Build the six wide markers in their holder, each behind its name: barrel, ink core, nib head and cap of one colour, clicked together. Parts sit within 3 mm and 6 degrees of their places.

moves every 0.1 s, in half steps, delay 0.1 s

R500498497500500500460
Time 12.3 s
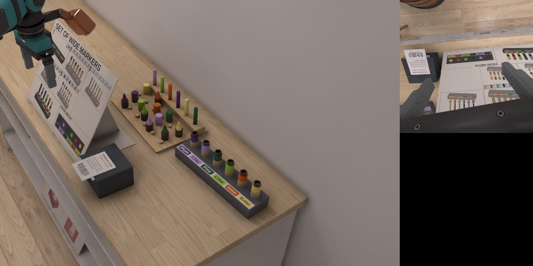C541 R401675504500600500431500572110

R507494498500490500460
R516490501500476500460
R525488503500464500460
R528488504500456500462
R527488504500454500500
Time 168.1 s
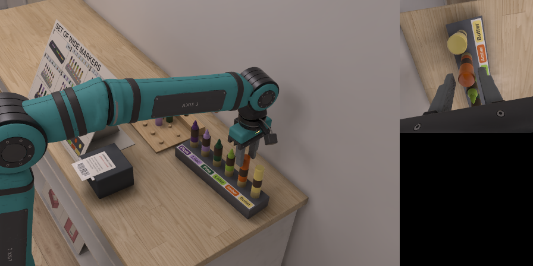C541 R541711468500600500425500434038

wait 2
R498468499
R497442500
R492430506
R483438517
R460464542
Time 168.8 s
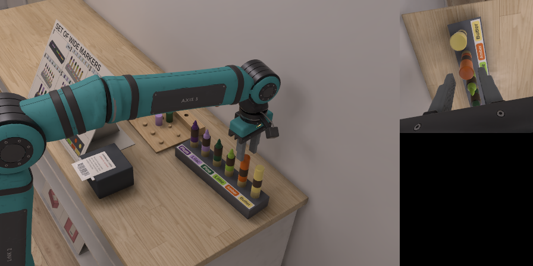C541 R541703468501600500424500434038

R438484568
R418502591
R407512604500502500500
R403516609
R400518612502502501500
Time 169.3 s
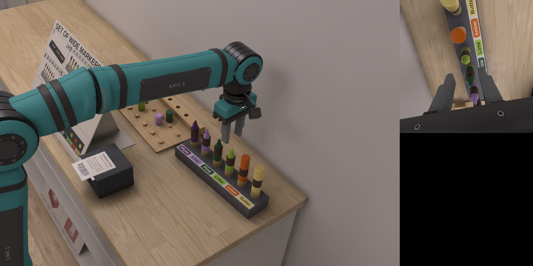C541 R527702483501600499424500435038

R399520611502502501500
R399522611502502501500
R400522612
R400522612502502501500
R400522612502502501500
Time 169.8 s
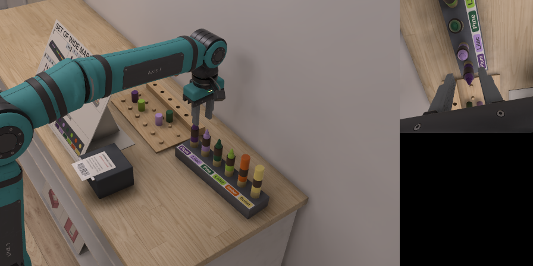C541 R508706506501600499423500436038

R401522612502504501500
R399522612
R401522610
R400524610502502501500
R402526611
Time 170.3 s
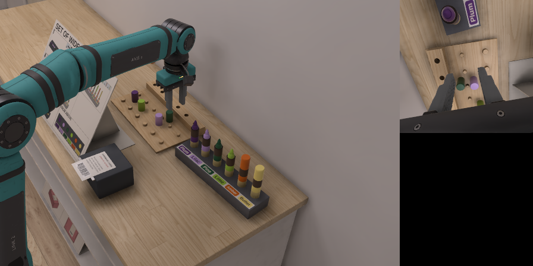C541 R488711528500600499422500437038

R403530612502502501500
R404536608
R407548605
R414558595
R433566575
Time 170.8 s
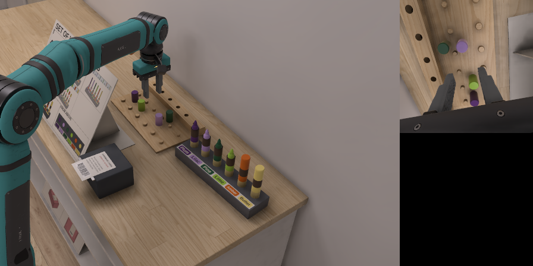C541 R469719551500600499421500438038

R454564548
R477546523
hold
hold
R498498499501502498500
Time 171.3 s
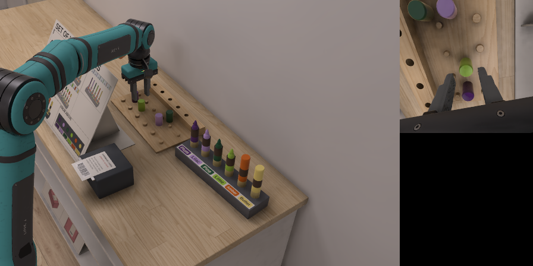C541 R461729559500600500421500438038

hold
hold
R500498497500500500500
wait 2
R502510497
R502520497
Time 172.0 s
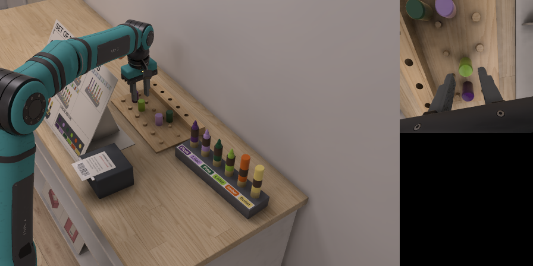C541 R461729559500600500421500439038

R502530497
R500530497
R500522497
hold
hold
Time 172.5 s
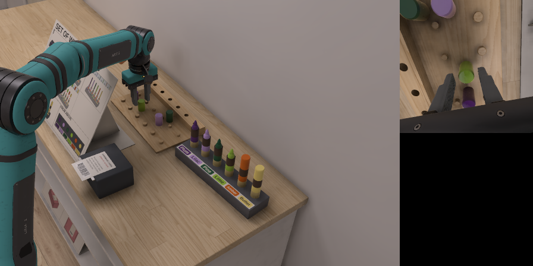C541 R461735559500600500421500439038

R500498497500500500462
hold
hold
hold
hold
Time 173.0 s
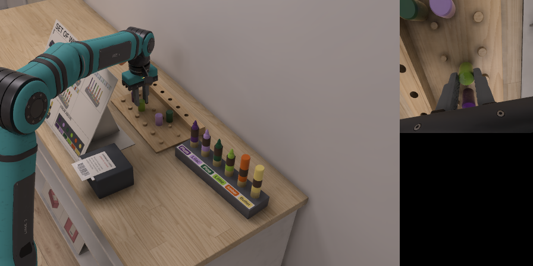C541 R461735559500600500421500439024

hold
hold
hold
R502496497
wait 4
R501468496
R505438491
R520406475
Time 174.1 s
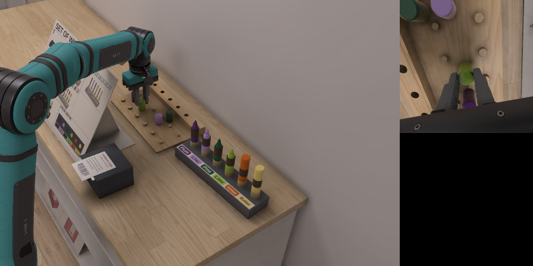C541 R462733559500600500421500439024

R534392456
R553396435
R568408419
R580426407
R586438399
